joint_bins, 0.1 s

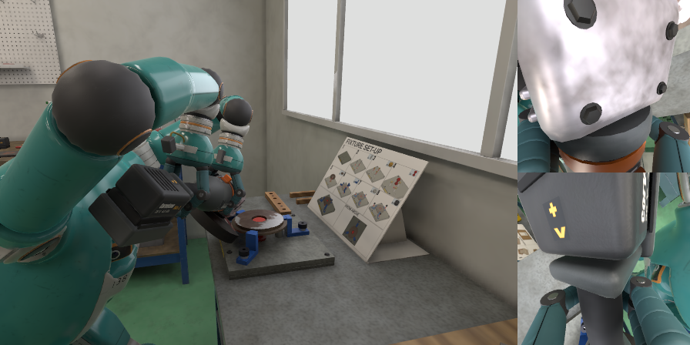R joints 154 63 -84 117 -41 105 104, 317 -128 230, -21 -25 -95, -95 30 13, 0, tips 0 -10 143, 12 -4 142, -12 -3 144. L joints 138 68 -80 120 -47 74 62, 355 37 175, -23 -33 -92, 94 -31 -13, 50, tips 0 34 144, 12 -36 145, -12 -28 147. Torso joints 339. Base. Camera 493 -692 455, -4 96 -26, 100 4 -1

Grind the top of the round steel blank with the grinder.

127 127 129 127 127 129 128 0 128 128 128 128 128 128 128 128 128 127 129 128 128 128 128 127 70 128 128 128 128 128 128 128 128 128 129 128 128 128
